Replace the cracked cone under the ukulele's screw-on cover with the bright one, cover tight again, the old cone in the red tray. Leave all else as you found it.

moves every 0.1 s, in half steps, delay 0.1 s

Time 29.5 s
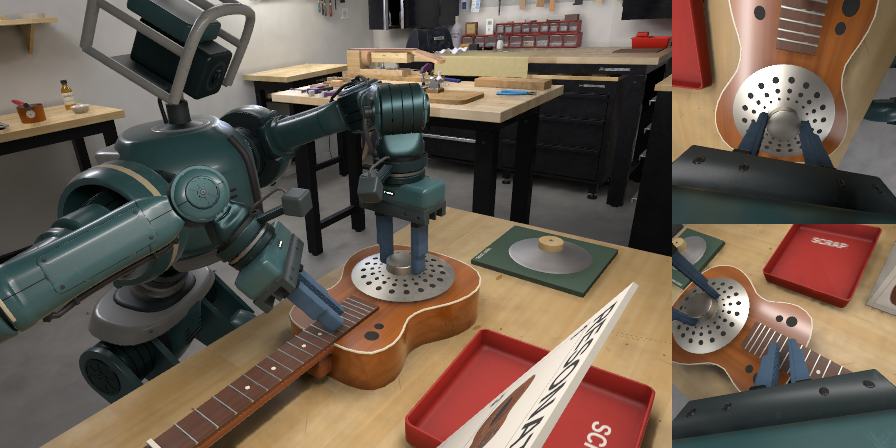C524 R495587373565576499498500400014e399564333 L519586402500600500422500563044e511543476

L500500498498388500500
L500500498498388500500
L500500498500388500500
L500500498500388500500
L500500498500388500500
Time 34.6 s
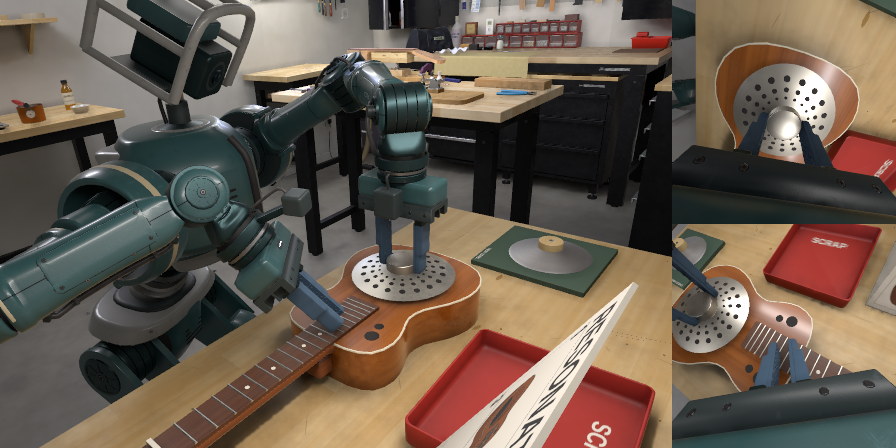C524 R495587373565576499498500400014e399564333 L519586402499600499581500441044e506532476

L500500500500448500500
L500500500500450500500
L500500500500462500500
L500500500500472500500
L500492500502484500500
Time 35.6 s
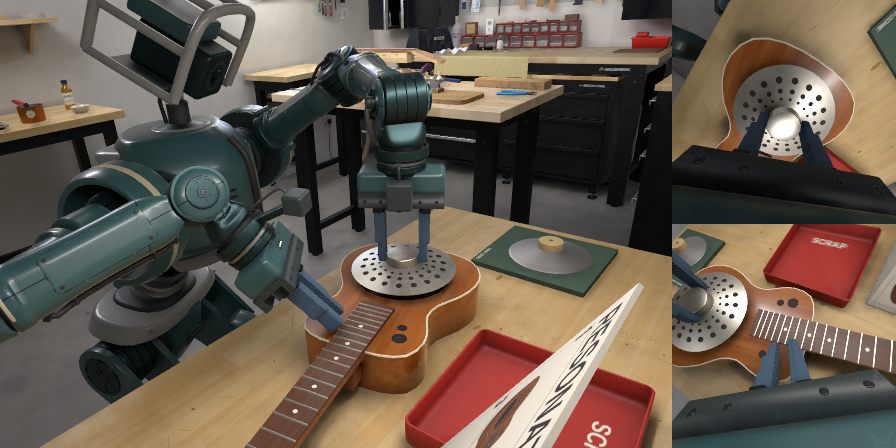C524 R496587373565576499498500400014e399564333 L519583402500600499598500480044e504529476

hold
hold
R500496500 L500488506500508500500
R500490500 L500476512500518500500
R500480502500496498500 L504474526500542500500
R502476502500492498503 L506480536500566500500
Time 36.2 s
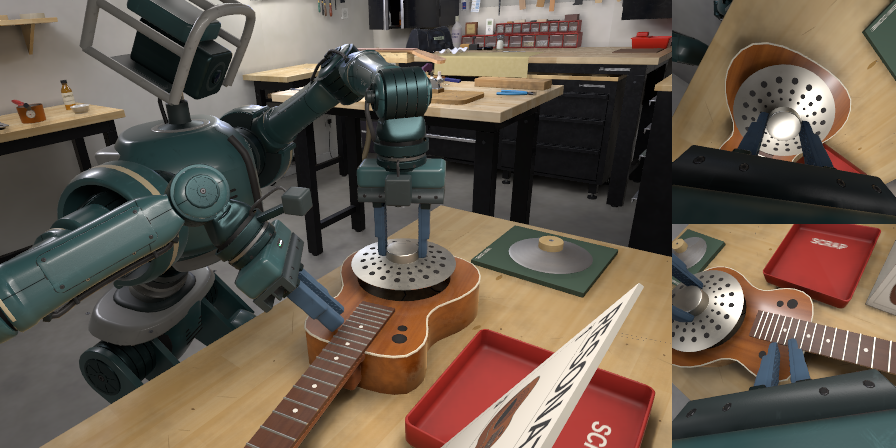C524 R496586373565576499498500400014e400564333 L519581403500600499597500474044e504528477

R508474508500490498500 L508488546500584500500
R514476516500486496510 L508494548502594500500
R518480522500484496500 L510498548500598500500
R520486524500482496510 L510500546500600500500
R522490528500482496500 L512500544500600500500
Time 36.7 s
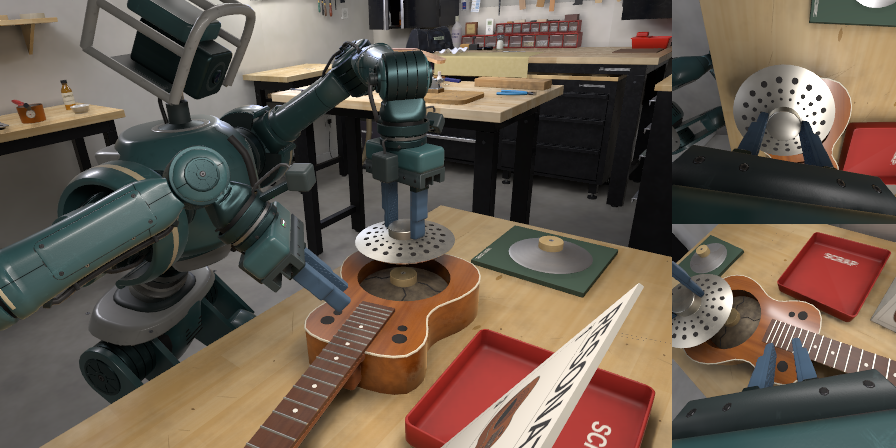C524 R498580376567574506508500400024e401561333 L521578415500600500552500415044e511528489

R522494528502482496511 L512500542500598500500
R520496528502480496500 L512500540500598500500
R520496528500480496509 L512498540500598500500
R520498528500480498500 L512498538500600500500
R522500528500480498506 L514500540500600500500e514512536
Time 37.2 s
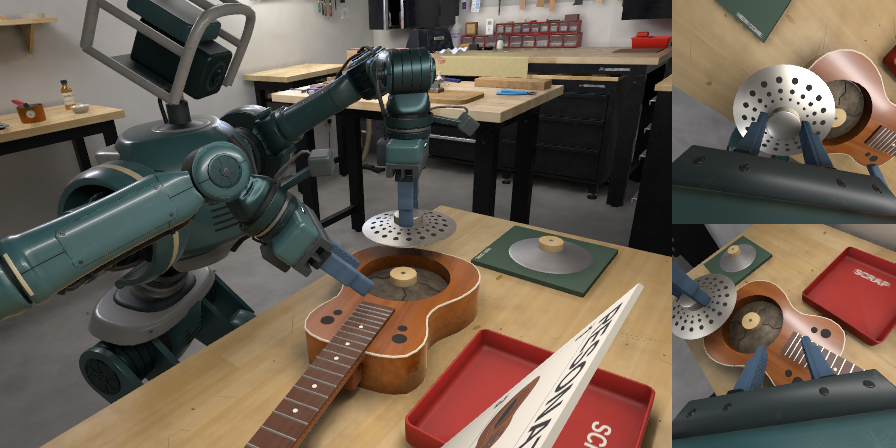C524 R504578383567572518526500403052e406556333 L525578426499600500464499407044e517532500

R522500528500480498500 L516502538500598500500
R520500528500482498500 L516500538500600500500
R522500528500482500500 L518504538500600500500
R520502528500482500500 L518510536500600500500
R520502526500482500500 L518516534500600500500
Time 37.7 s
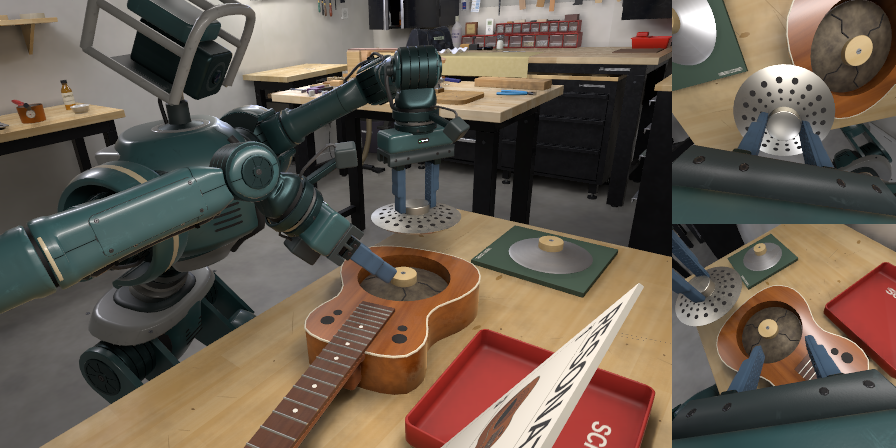C524 R510578391564571529542499409058e413550333 L529578436500600500404500473044e522537510

R520504526500482500503e532492502 L516522530500600500500
R522504526500484502500 L516530526500600500500
R522506526500484502500 L514538522500598500500
R520508526500484502500e530474510 L510544516500598500500e510532520
R518512522500488502500 L508548512500596500500e508530516
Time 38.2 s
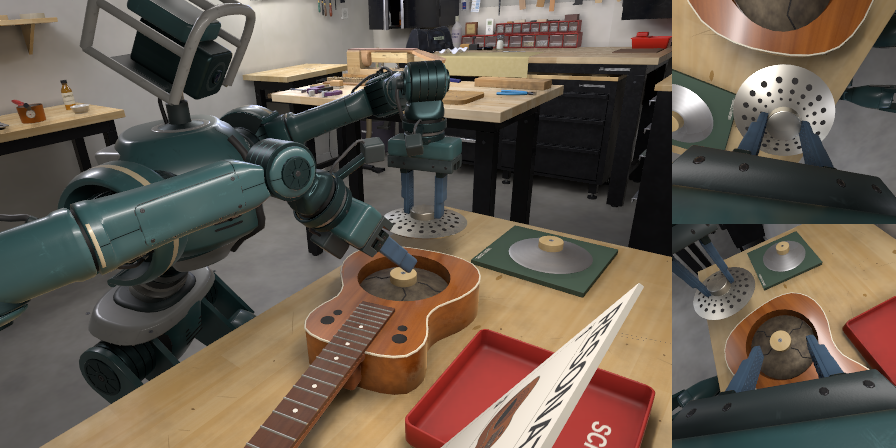C524 R516579398557572539556500417061e422546334 L533586444500600500420500561044e525546517

R514512516500492500500 L504546508500582500500
R510514512 L502542504500564500500
R506512506500498500500 L500532500500536500500
R502508502 L500524500
L500514500500502500500
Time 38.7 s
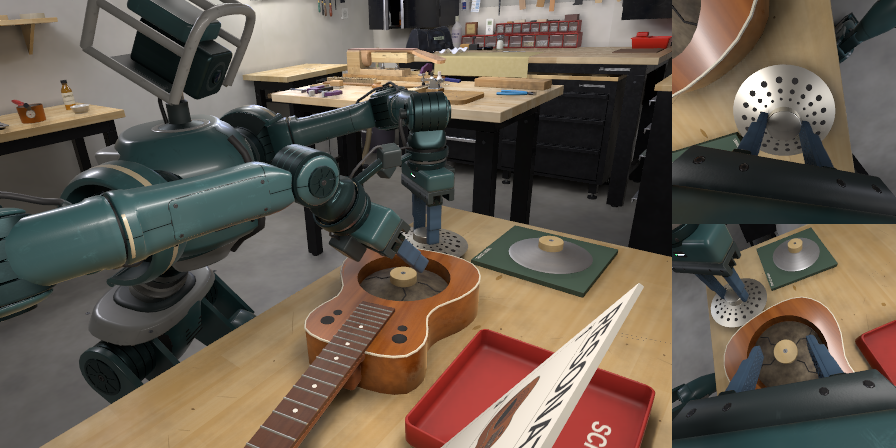C524 R519582402554573543562500422061e427543336 L534597446500600500474500597044e527553519

L500506500
hold
L500500500500500500514
hold
L500500500
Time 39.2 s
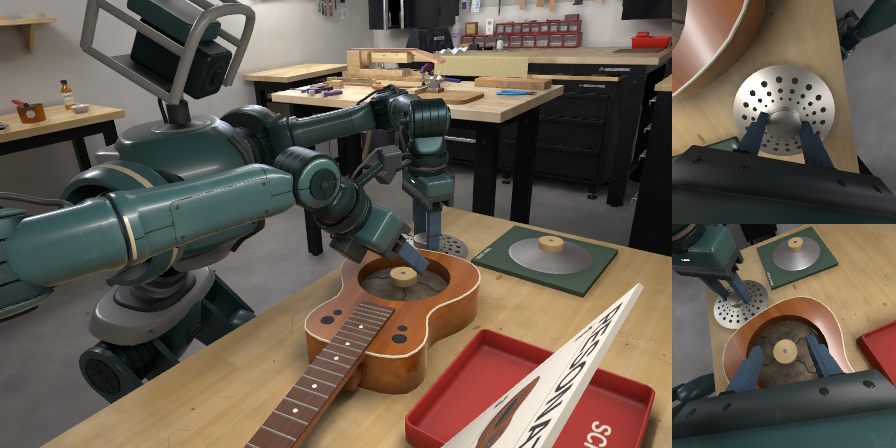C524 R519583402554573543562500422061e427543336 L534599446500600500475500597049e527554520

hold
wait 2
R502512504500500500497e502492502
R504524508500500500488e504486504
R504528508e506490504
R502526506500500500495
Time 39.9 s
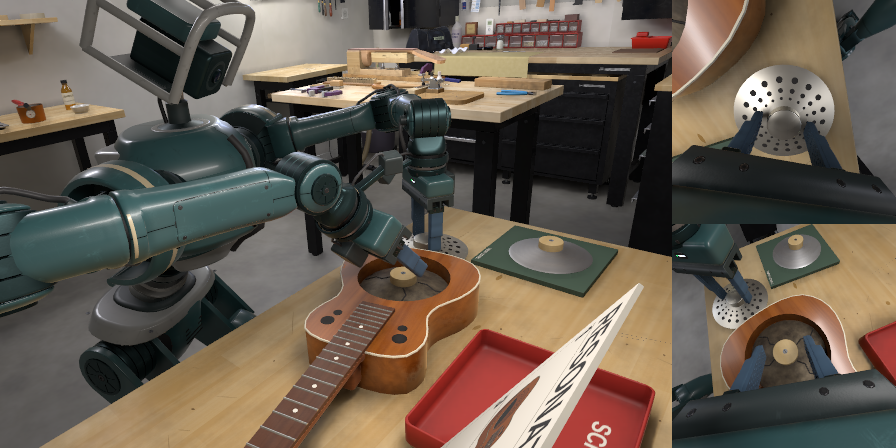C524 R520585403554572543562500422049e428542336 L534599446500600500475500597058e527554520

R502518504
R502510502
R502504500
hold
hold
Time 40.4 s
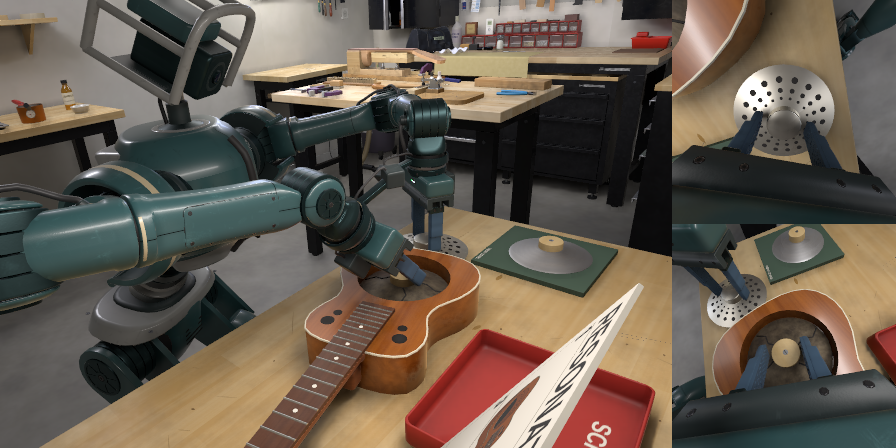C524 R520589404554572543562500422044e429542337 L534599446500600500475500597058e527554520

R500500500500500500488
hold
hold
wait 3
R500490500 L500484500498496498500
R500478500 L500464500492490494500
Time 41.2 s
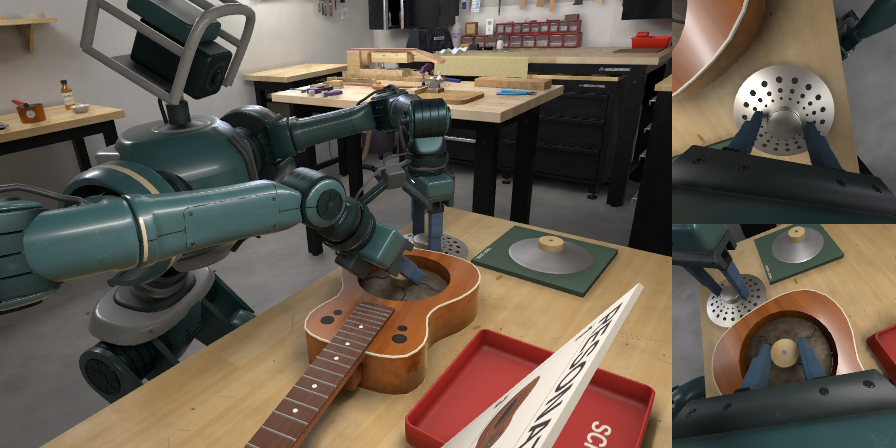C524 R520589404554572543562500422036e429542337 L534599446500600500475500597058e527554520

R498466500 L506446498478472484500
R500462496500502500500 L516436496464452476500
R502462480500506500500 L534434492452436474500
R506466456500512500500 L550440488444430478503
R512478426500526500500 L564456482440426486500
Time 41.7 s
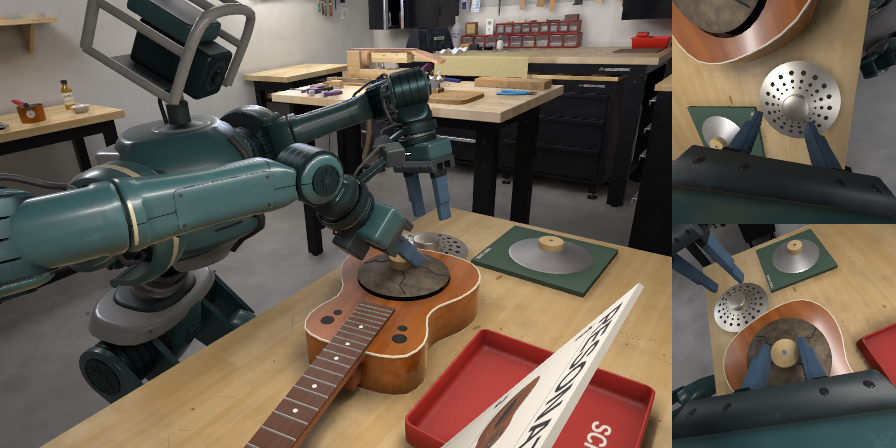C524 R520581402555573542561500420036e427540337 L538585445519596479447529580058e525549529

R518490402500538500500e466516490 L572472480438424496500
R530496386500550500500e474514492 L578486478438424506500
R538500380500558500500 L580494478438426516500
R546500384498560500500 L582500478442428526500
R556500386498560500500 L586502476444426534500
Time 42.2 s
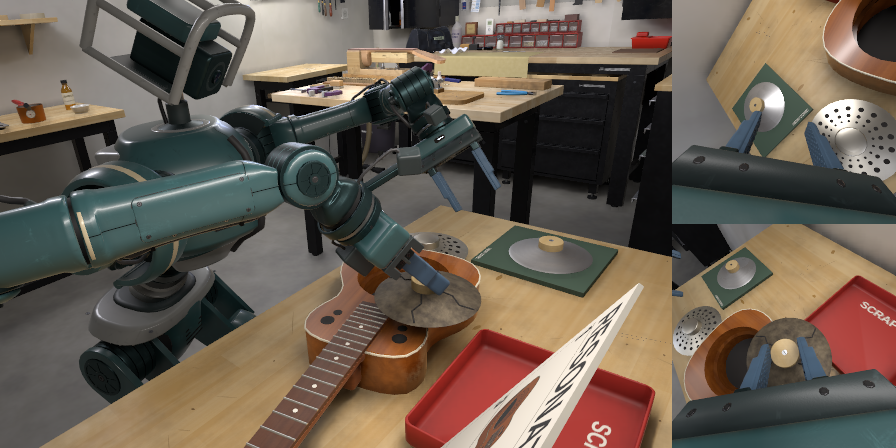C524 R526578376566572520528501404036e421542335 L557578439545576453415553504061e525554537

R564506394498558500500 L588512474450426540500
R566514404500552500500e556476518 L586522474456430544500
R556528428500540498500e554490514 L572536478466440540500
R540542454498528498500 L550548484478454532500
R522540478 L526542490488474518500
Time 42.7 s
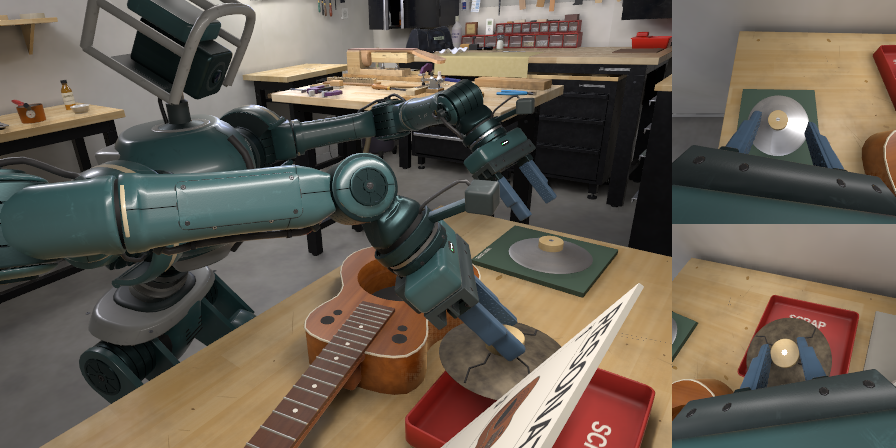C524 R541581349567573487480501402036e431537339 L580582433550573453425509435061e528562527

R508528494500504500500 L510528496
R500514500 L502514498
R500506502 L500506500
hold
hold
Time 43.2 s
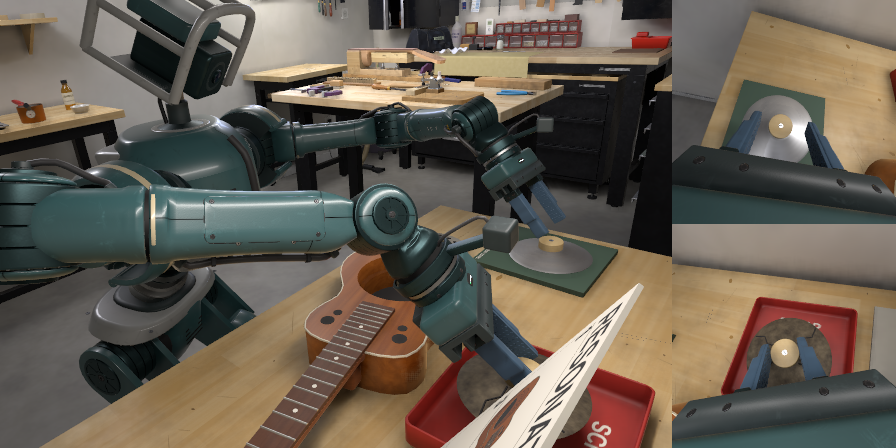C524 R544587346567572482474500404036e435537340 L583589432549575455432500426061e528565524

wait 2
R498516500 L504514498
R496532502 L508526494500498502488
R498538500 L508532494
R502532498 L506526496500500500484
R502524500 L504518498
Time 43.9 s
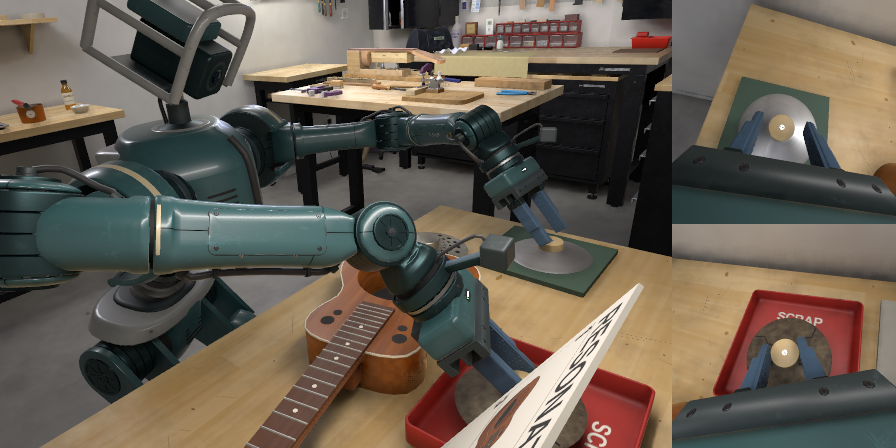C524 R544593347567572482474500403036e435538339 L584594431549575455433500426052e528567523

R502514500 L502510498
hold
L500502500
R500500500500500500517 L500500500500500500487
hold
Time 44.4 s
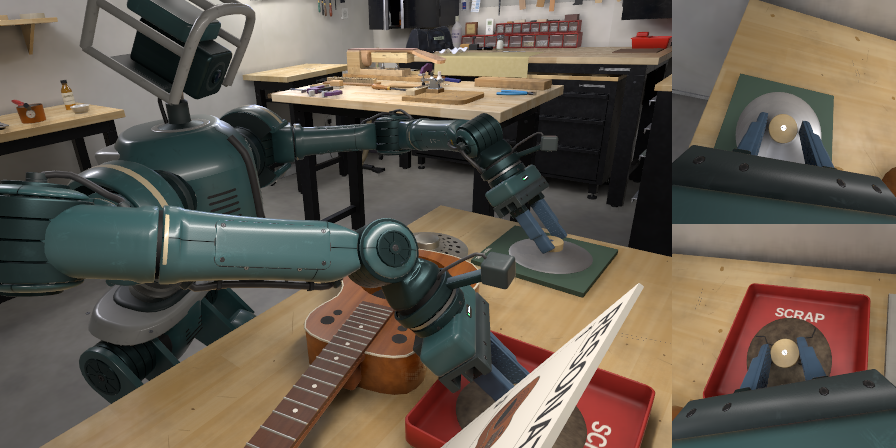C524 R544596347567572482474500403036e436539339 L585596431549575455433500426045e528568523

hold
hold
hold
hold
R500488500 L500484500
R500474500500498498494 L498466498e500474496
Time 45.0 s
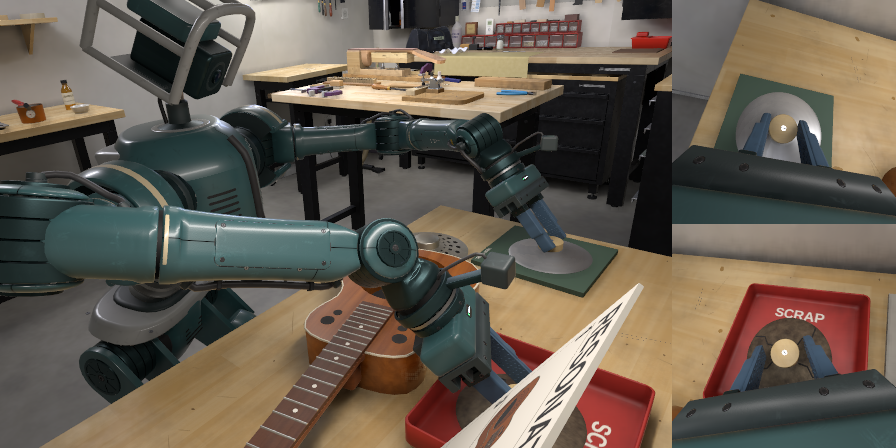C524 R544596347567572482474500403053e436539339 L585596431549575455433500426036e528568523

R496456502504496490500e474504492 L488440494500502500500
R488446504508492484484e456516484 L476426490500504500500
R470442510510488482500 L448430476500506500500
R454440518510486482481 L422446464500508500500
R440454524508486484500 L406472456500508500500
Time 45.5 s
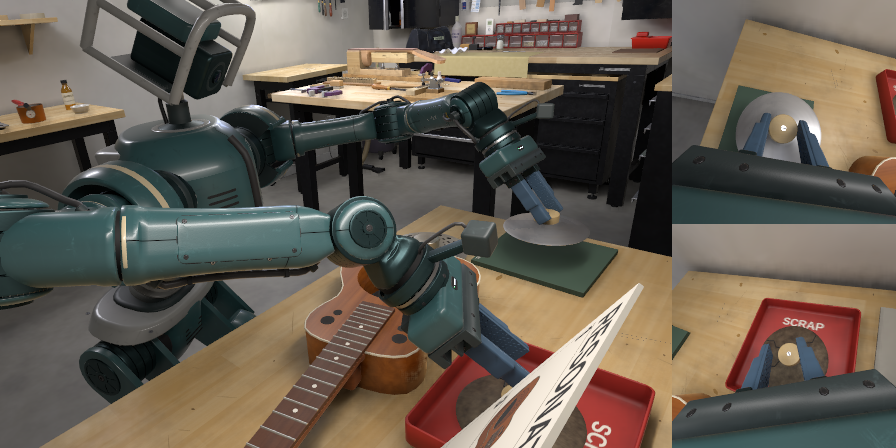C524 R541584348574566489480507402033e427541336 L579581428548575454431500428036e528560521

R432468530506488490489 L400490454500508500500
R428482532502488498500 L398500452502510500500
R426490536498490504500 L396500450500510500500
R426496538494492510500 L396502450500510500500
R426500538492494516500 L398502450500508502500
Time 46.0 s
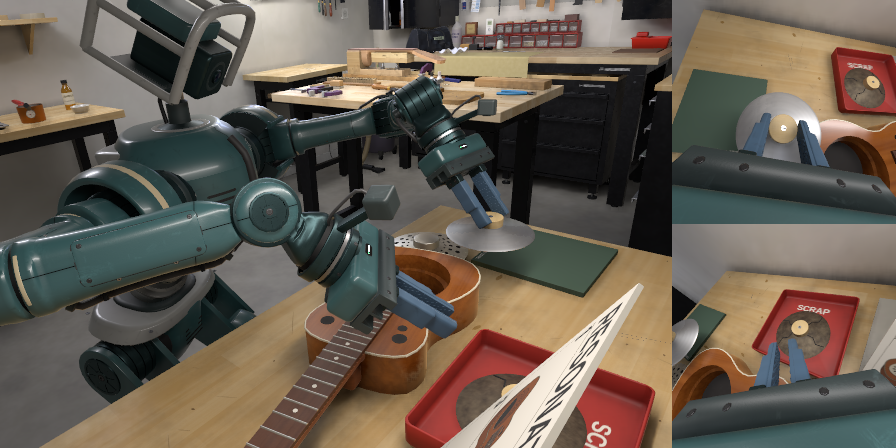C524 R525576355580560500491512401014e408552333 L555578417545575451426500433036e528556515

R428502538490496522500 L398502450500508502500
R432506538488496526500 L400502452500508500500
R444512532490498522500 L416508460500506500500
R456516524492498516500 L434516468500504500500
R474518514496500510500 L462520480
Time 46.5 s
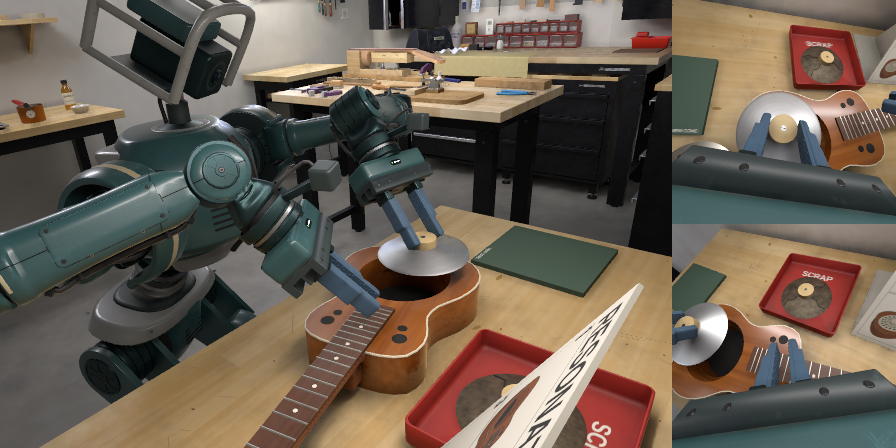C524 R505577366568574497495501400014e403555333 L526578403540575447421500439036e526554502

R488516506 L482518492
R496510502 L496512498
hold
R500502500
L500500500
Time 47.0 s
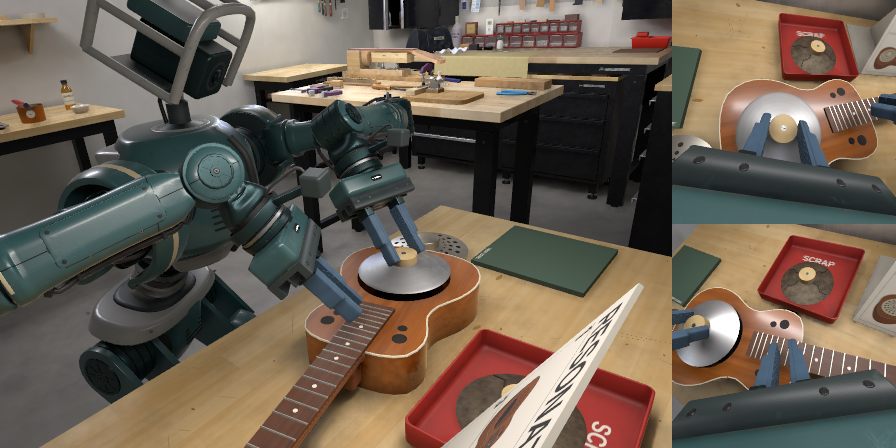C524 R501580368565576496495500400014e402556333 L521582400540575447420500440036e525555498

hold
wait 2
L498502502
L498506502
L500510502
L502512500
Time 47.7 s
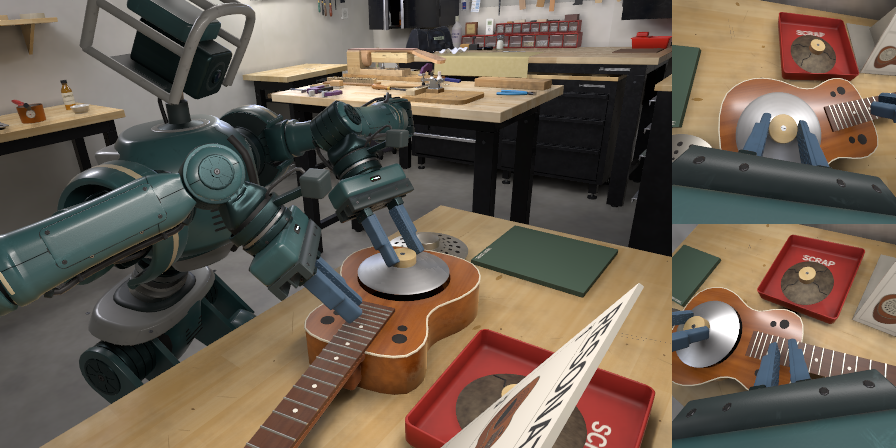C524 R501580368564576496495500400014e402556333 L520583401540575447420500440036e525555498

L500512500
L500510500
L500510500
L500510500
L500510500
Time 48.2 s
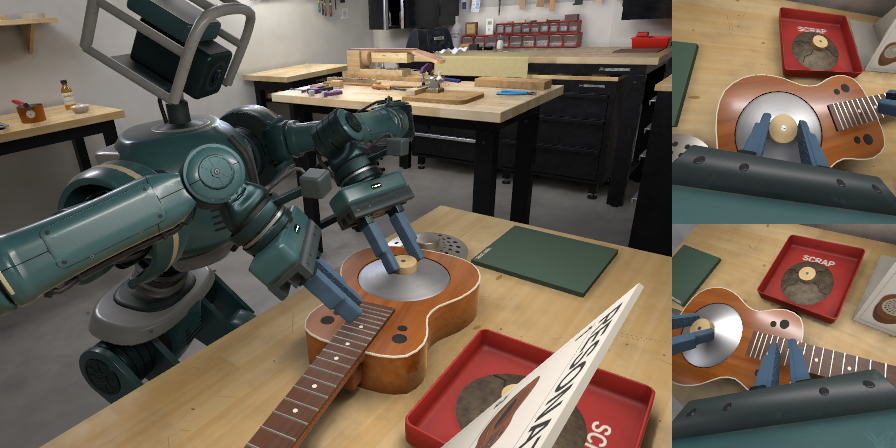C524 R501580368564576496495500400014e402556333 L520586400540575447420500440036e525557498

L500510500
L500510500
L500510500
L500510500
L500510500e500498502
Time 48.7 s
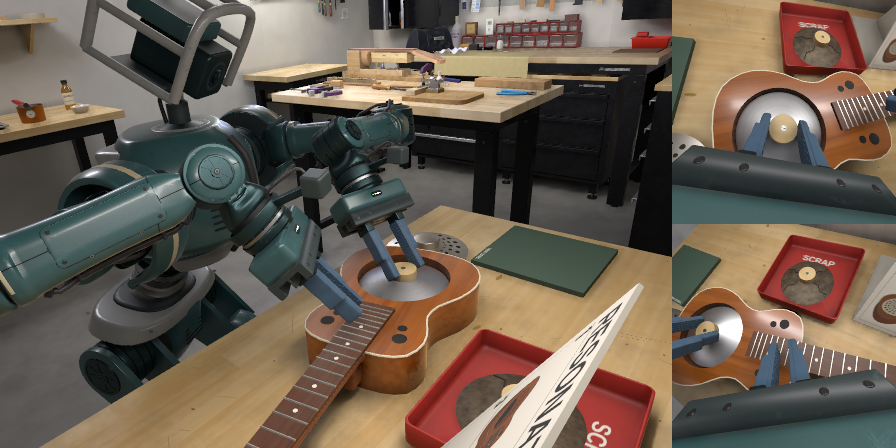C524 R501580368564576496495500400014e402556333 L520588400540575447420500440036e526558499

L500510500
L500508500
hold
L500500500
hold
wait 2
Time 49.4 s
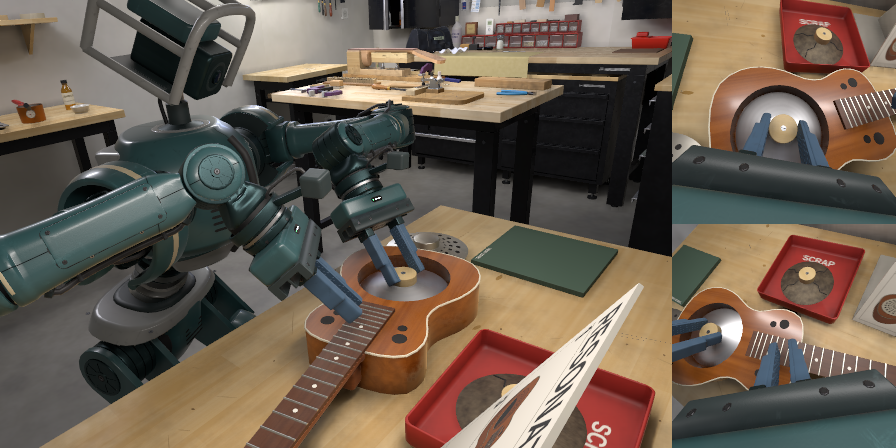C524 R501580368564576496495500400014e402556333 L520590400540575447420500440036e526558499

hold
hold
L500500500500500500517
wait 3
L500494502500498502500
L500478502498496504500
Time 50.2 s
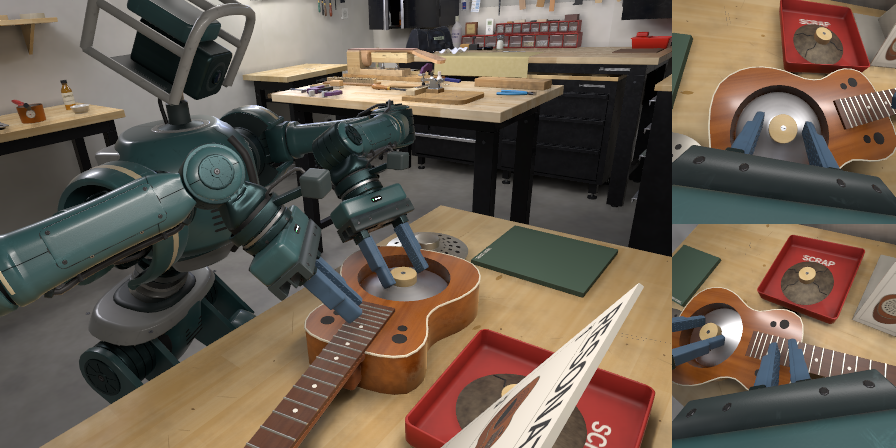C524 R501580368564576496495500400014e402556333 L520590400540575447420500440053e526558499

L504460510494488510504
L512448534488474526500
L520450562486458542507
L530466586488444554500
L534484602496432560500
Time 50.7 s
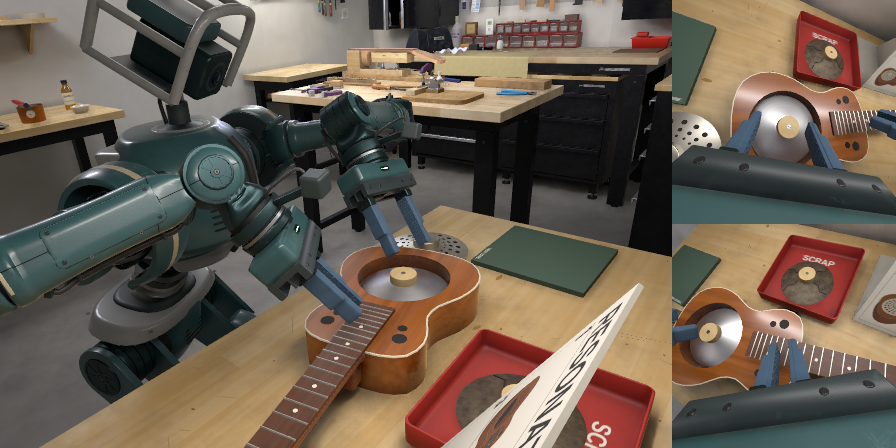C524 R501580368564576496495500400014e402556333 L523580408536578448435481427064e526556504

L536496608508428562500
L534506608522428560500
L532524606536430554500e498480528
L528540594542438546503e492456522
L520554568540452534500e490452512
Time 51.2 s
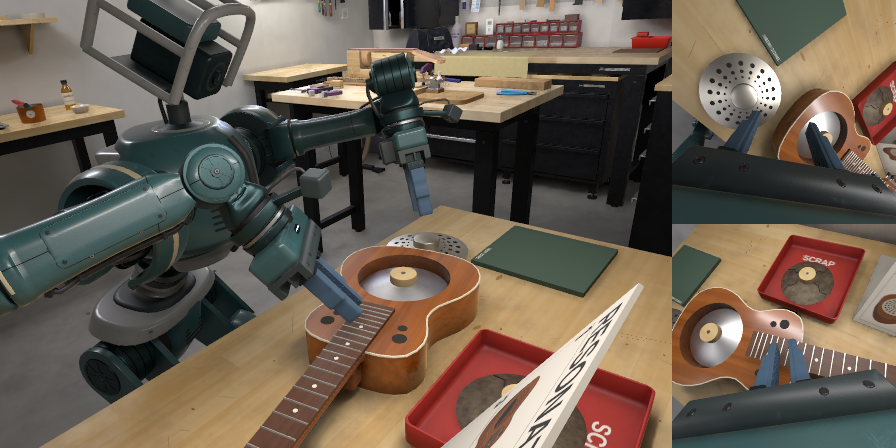C524 R501580368564576496495500400014e402556333 L532580436514596476506475403064e528556517

L512556542532468522500e494472496
L504542518516486510500e500496492
L502526506506496502500e502508498
L500512502e500502504
hold
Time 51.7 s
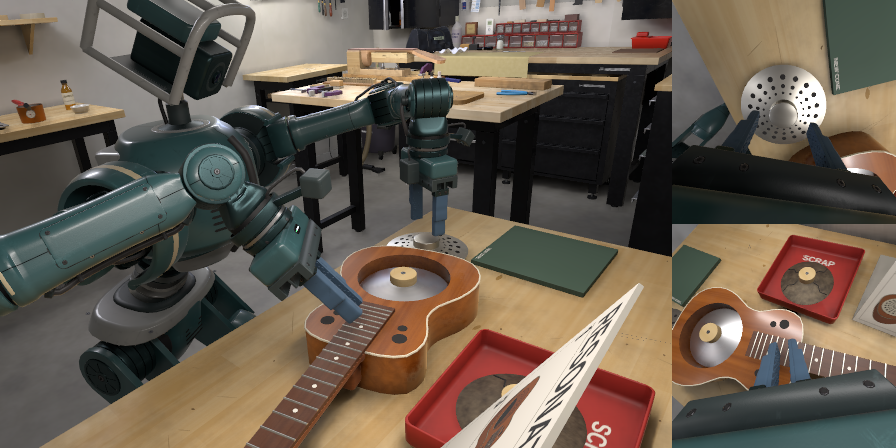C524 R501580368564576496495500400014e402556333 L535592446500600500534501406067e527551519

hold
hold
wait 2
R502514500 L500514498498500500497
R506526500 L498528498498500500489
R508532500 L498534500
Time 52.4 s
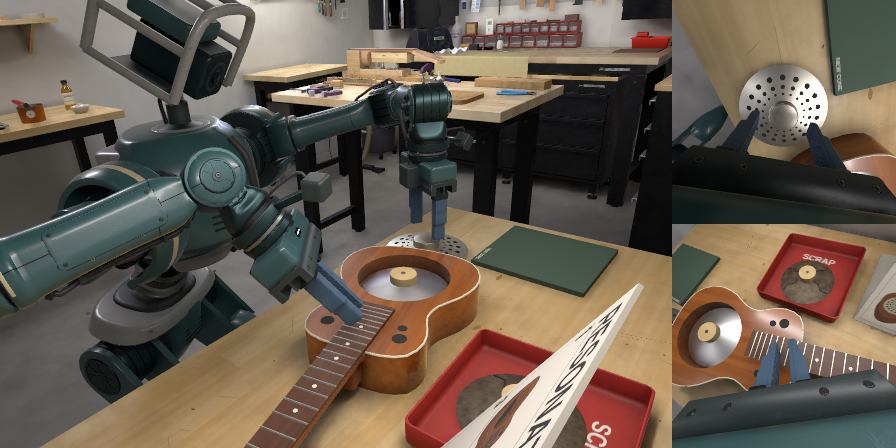C524 R501582368564576496495499400014e402556333 L535594446500600500533500406062e527551519

R506528500 L500528500500500498495
R502520500 L500518500
R502512500 L500510500
hold
R500508500
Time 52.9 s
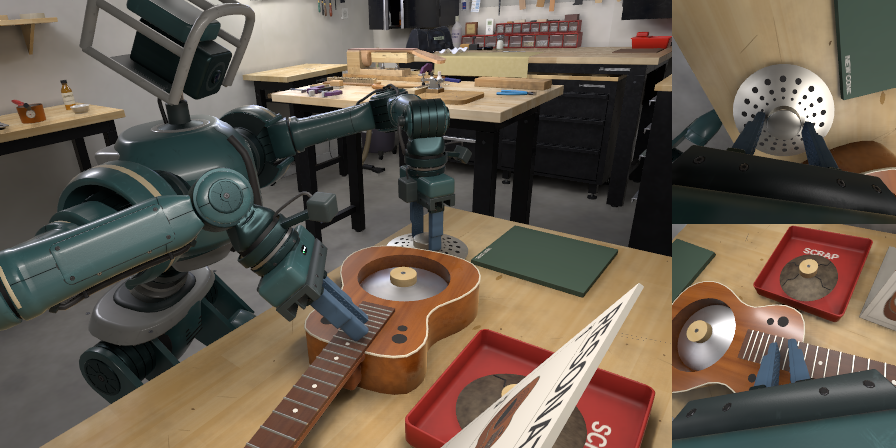C524 R502587368565576496494499400013e402557333 L534599446501600500533500406052e527554520

L500502498500500502482
hold
L500500500500500500500
hold
hold
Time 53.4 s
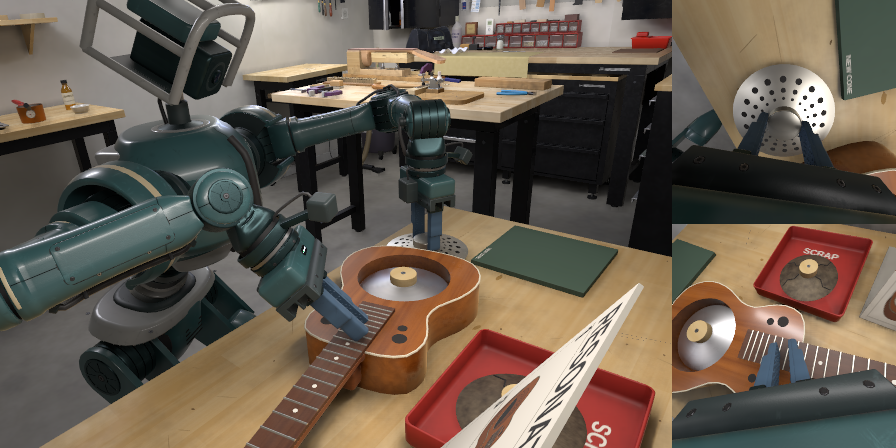C524 R502587368565576496494500400013e402558333 L534600446500600500533500406044e527554520

hold
L502486498
L502468498500498500500
L498446494500494500500
L496432486500492500500
L492424466500490500500
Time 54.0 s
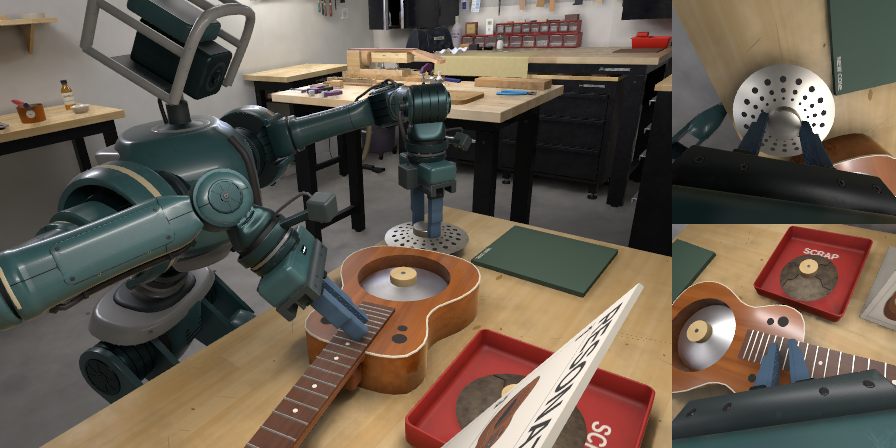C524 R502587368565576496494499400013e402558333 L534591445500600500536500407044e527551519

L488430446500486500500e480442442
L480450424500484500500e474444426
L476472412500482500500e474468414
L472490406500484500500
L468498406498484500500
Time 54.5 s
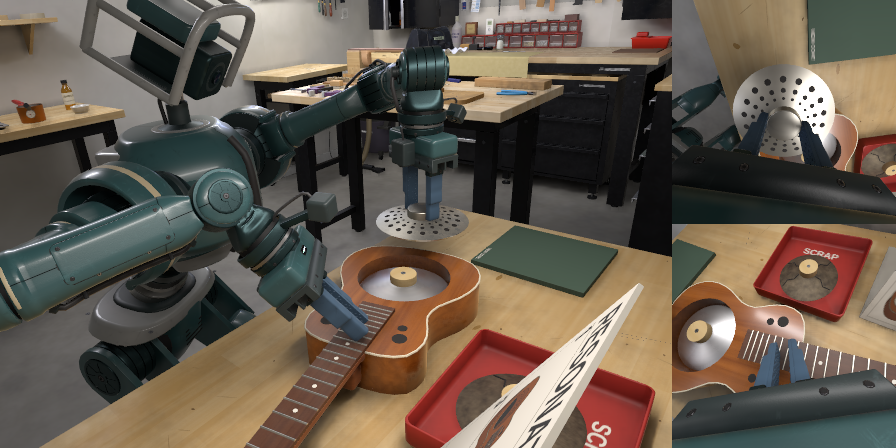C524 R502587368565576496494499400013e402558333 L529578427500600500549500413044e521539502

L464502406498484500500
L464504410500486500500
L470512426500490500500
L478522446498492500500
L488524470
